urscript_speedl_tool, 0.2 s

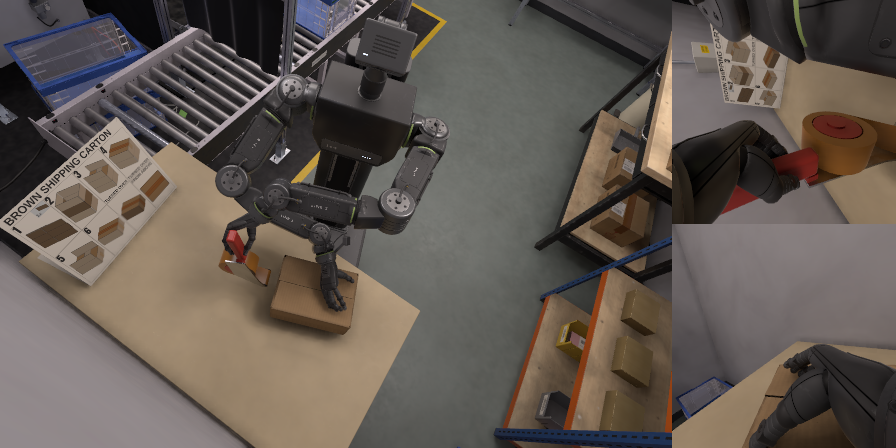R 226 1071 344, 71 61 -36, -32 -18 -93, 81, tips 15 -10 103, 18 88 105, 3 90 105, -11 91 102, -25 90 85. L -94 941 407, -3 68 -74, 94 -24 -26, 15, tips 12 -24 104, 16 -53 106, 4 -52 106, -11 -51 102, -23 -49 92. Base. Camera 1972, 16 87 47, 98 -18 0

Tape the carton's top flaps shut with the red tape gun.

speedl(in_tool([0.000, 0.000, 0.000, 0.00, 0.00, 0.00]), a=5) # right
rq_move(29) # right
set_thumb([0.016, -0.002, -0.003]) # right
set_index([0.000, 0.000, 0.000]) # right
set_middle([0.000, 0.000, 0.000]) # right
set_ring([0.000, 0.000, 0.000]) # right
set_little([0.005, -0.005, 0.002]) # right
speedl(in_tool([0.000, 0.007, 0.005, 0.00, 0.00, 0.03]), a=5) # left
rq_move(253) # left
set_thumb([0.000, 0.000, 0.000]) # left
set_index([0.000, 0.000, 0.000]) # left
set_middle([0.000, 0.000, 0.000]) # left
set_ring([0.000, 0.000, 0.000]) # left
set_little([0.000, 0.000, 0.000]) # left
set_base([0.000, 0.000, 0.00])
